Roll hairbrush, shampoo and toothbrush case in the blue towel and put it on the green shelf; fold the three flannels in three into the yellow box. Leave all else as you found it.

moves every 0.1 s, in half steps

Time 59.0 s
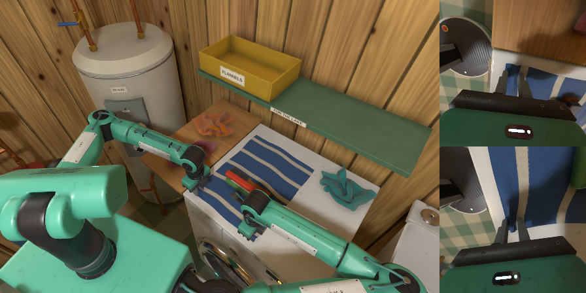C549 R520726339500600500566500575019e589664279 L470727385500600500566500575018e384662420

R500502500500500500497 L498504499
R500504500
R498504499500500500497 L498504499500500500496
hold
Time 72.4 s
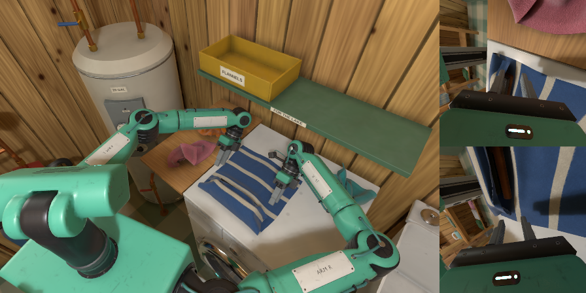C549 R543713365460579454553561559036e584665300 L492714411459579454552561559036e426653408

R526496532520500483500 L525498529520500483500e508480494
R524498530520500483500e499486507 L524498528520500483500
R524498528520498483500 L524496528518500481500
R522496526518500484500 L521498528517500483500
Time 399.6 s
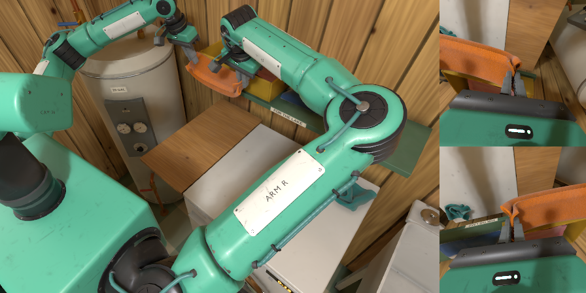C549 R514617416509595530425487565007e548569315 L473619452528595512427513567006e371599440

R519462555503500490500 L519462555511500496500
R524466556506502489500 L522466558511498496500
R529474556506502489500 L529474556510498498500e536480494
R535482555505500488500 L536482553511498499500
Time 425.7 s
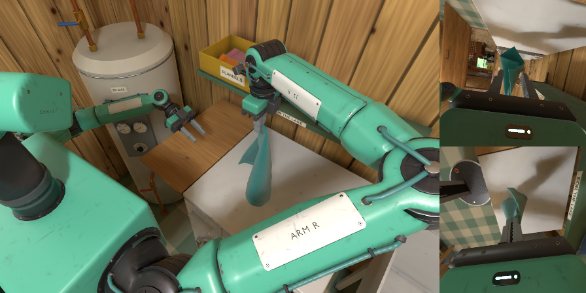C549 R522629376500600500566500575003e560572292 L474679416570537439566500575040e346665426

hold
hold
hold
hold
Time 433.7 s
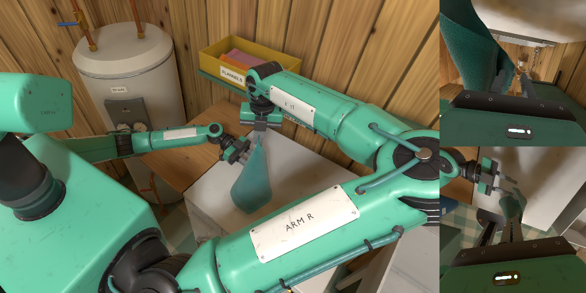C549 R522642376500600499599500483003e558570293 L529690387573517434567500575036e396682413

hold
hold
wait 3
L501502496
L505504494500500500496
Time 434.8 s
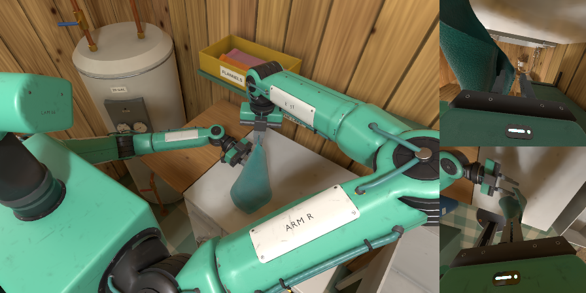C549 R522642376500600499599500483003e558570293 L530691385573517434567500574032e397683412

L497498500500500500488
hold
L498498499501500498490
hold
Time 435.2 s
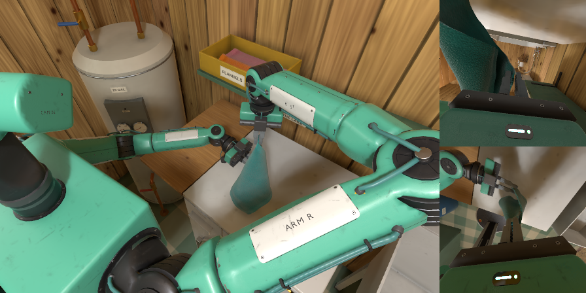C549 R522642376500600499599500483003e558570293 L530691385573517434567500574010e397683412

hold
L497498500500500500495
L496498499500500500495
hold
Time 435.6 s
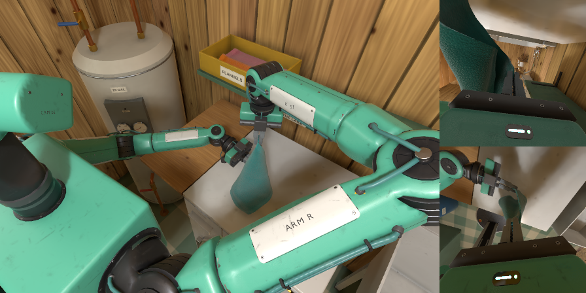C549 R522642376500600499599500483003e558570293 L530691385573517434567500574003e397683412

hold
hold
hold
hold
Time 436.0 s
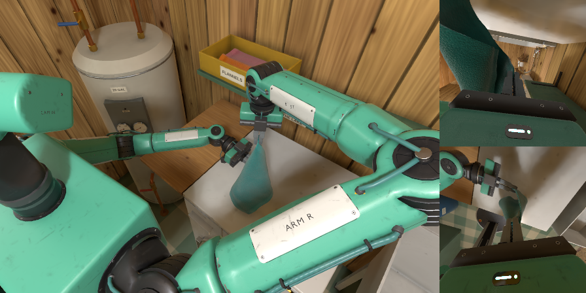C549 R522642376500600499599500483003e558570293 L530691385573517434567500574003e397683412

hold
hold
hold
hold
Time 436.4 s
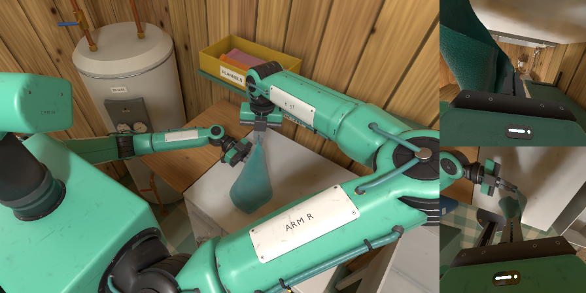C549 R522642376500600499599500483003e558570293 L530691385573517434567500574003e397683412

hold
hold
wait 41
R501496498501492498500 L495494506503498503500
R504494498501482498500e500500500 L491492511506498505500
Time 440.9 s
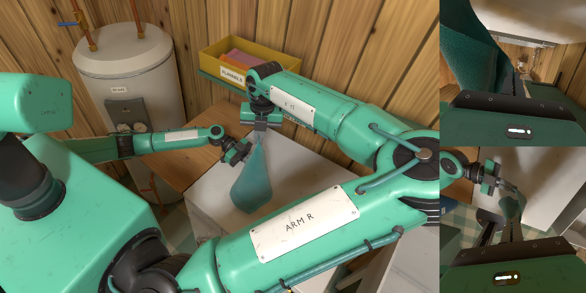C549 R523642376500600500599500486003e558570293 L530691386574518435566500575003e397682412

R506494499501474498500 L487490515509498508500
R507494501501468498500 L485488518511498509500
R508494499503466500500 L485488521512498510500
R511494499503466500500 L486486520511500512500
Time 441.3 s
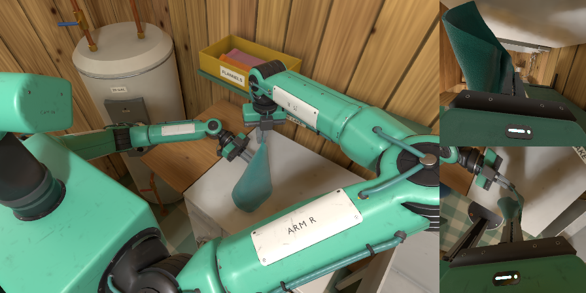C549 R525641376501600501600499508003e559571291 L528689390573528438565498576003e394676418

R511496499501464498500 L486486520511500512500
R508496499503464497500 L486486517512498510500e497458529
R507494501503464497500 L485486518512498510500
R507494501501464498500 L485484518512500510500
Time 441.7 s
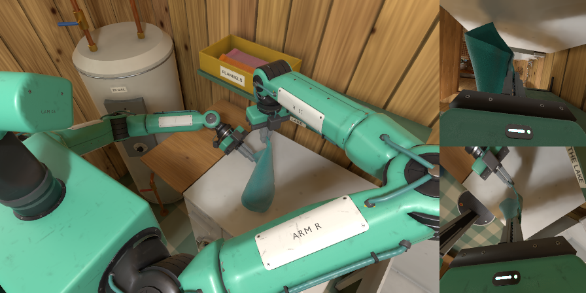C549 R528640377502600504594497535003e561574289 L525687394571539441565497576003e393667425

R510496501500464497500e502506501 L485484518512500510500
R510498501500464497500 L486486520512498510500
R509498502501466498500 L486484517512498510500
R509498502501466498500 L486482517512498510500
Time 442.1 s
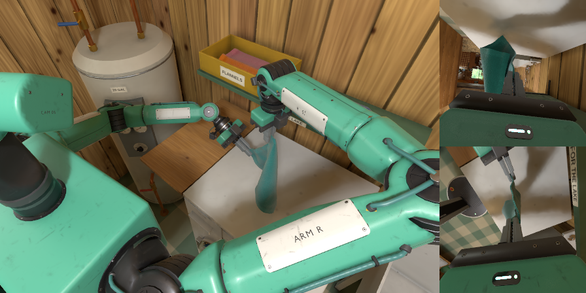C549 R530640377502600505581496558003e562575288 L522684398568550446564496577003e392659429

R509498502503464497500 L486484517512498510500
R509498502501464496500 L486484517512500510500
R507498501500466497500 L486482517512500510500
R509498502500466497500 L486482517512498510500
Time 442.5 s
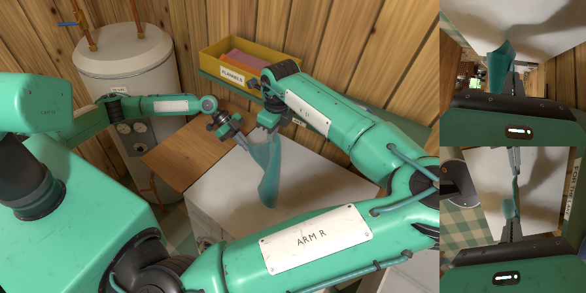C549 R533640378503600506563493577003e563578288 L520680403563560451564494576003e391652433

R509500502503464497500e502506501 L486482517512498510500
R507500504503464497500 L486482517511498512500e505458512
R507500504501466496500 L486480517512498510500
R509500502500466497500 L487480515512498510500
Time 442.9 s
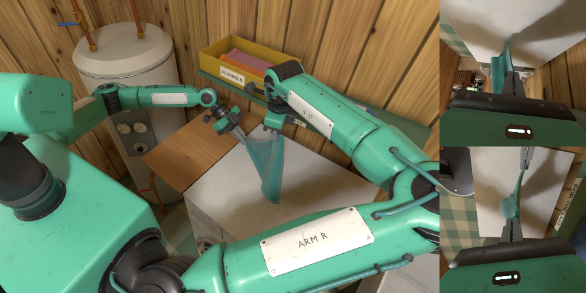C549 R535641379503600508540491591003e564579287 L517677407559569458563492577003e391643436

R507500504500466497500 L487480515512498510500
R507500504501464496500 L487480515512498510500
R507502504501464496500 L487480515512500510500
R507502504501466496500 L487480515512500510500
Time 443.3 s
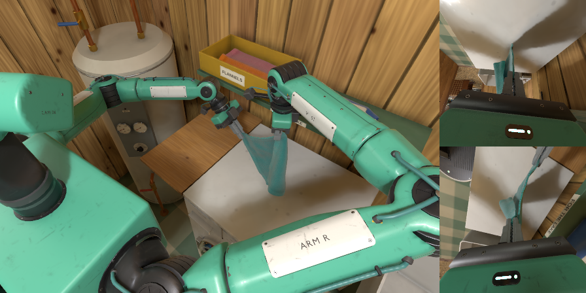C549 R537641380504599510517490598003e565582287 L515673410554576465563491577003e392635437

R507502504501466496500 L488480514512498510500
R507502504501466496500e501504506 L488478514512498510500
R506502505499464494500 L488478514511498512500
R506502505499464494500 L487478515511498512500
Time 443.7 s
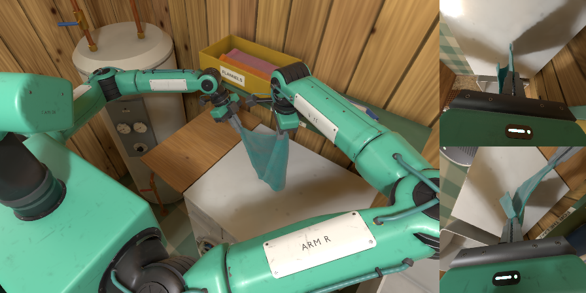C549 R540642381504599511488489599003e565583287 L513669414547584473563489577003e394628438

R506504505501466496500 L487478515512498510500
R506502505501466496500 L487478513512498510500
R506502505499466494500 L488478511512498510500
R506504505499464494500 L488478514512500510500
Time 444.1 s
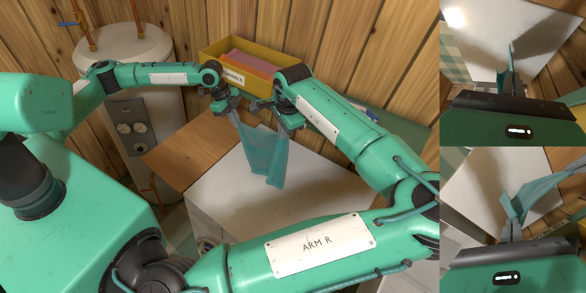C549 R542643382505599513465490593003e566585287 L511665417541589480563488577003e396621438

R505506507501464493500 L488476514512500510500
R506504508502466494500e499502507 L488476514512498510500
R506504508501466496500 L488476511512498510500
R505504507499466494500 L488474511512498510500
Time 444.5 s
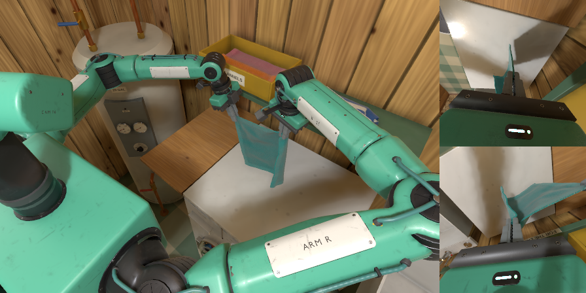C549 R544645384505599515442491581003e566586287 L509660420534594489564486576003e398615437

R505506507501466493500 L490476512512498510500e516464493
R504506508499466494500 L490476512512498510500
R504508508499464494500 L490474509512498510500
R504506508501464493500 L491474511512498510500
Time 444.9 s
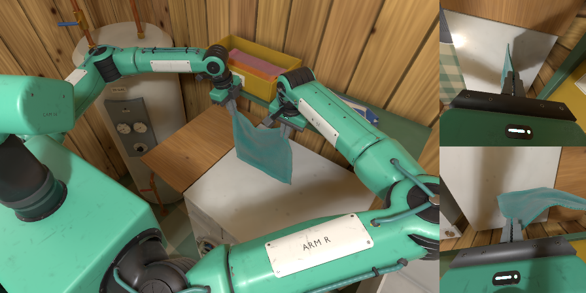C549 R545646386506599516423494563003e567589288 L507655423526597498564484575003e400607436

R505506509501466493500 L491474511512498510500
R502506510499468494500e500502513 L491474508511498509500
R499506507499474494500 L492480506509500508500
R499502504499482494500 L493486505506500505500
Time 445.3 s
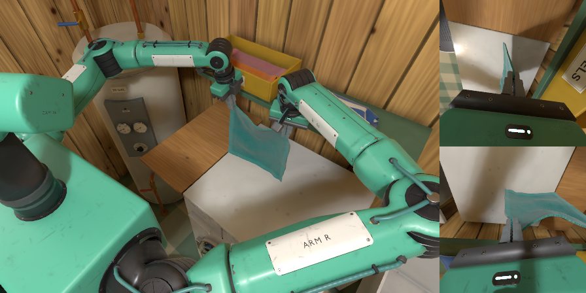C549 R547648388506598518408499540003e567589289 L506649425518598507564483574003e403602434

R499500502
R497498500500498500500
hold
hold
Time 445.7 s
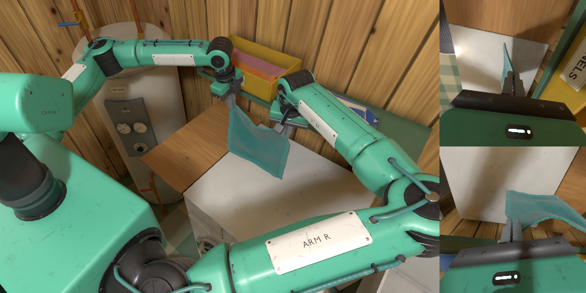C549 R547649389507598518407500537003e567590290 L505649425517598508564483574003e404601434

hold
hold
hold
R494496501 L496498499
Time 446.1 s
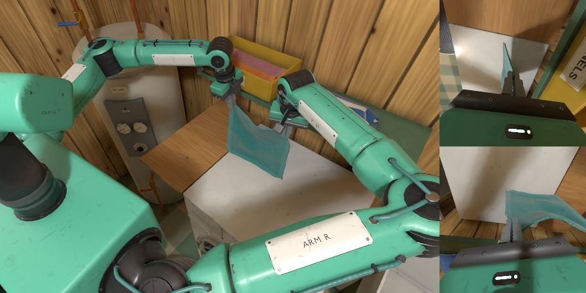C549 R547649389507598518407499537003e567590290 L505649425517598508564483574003e404601434

hold
hold
hold
R498498499
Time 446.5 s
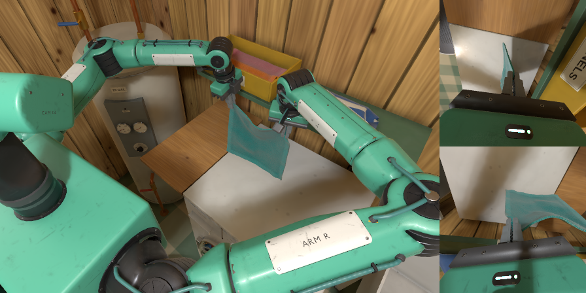C549 R547649389507598518407500537003e567590290 L505649425517598508564483574003e403601434

hold
hold
hold
hold
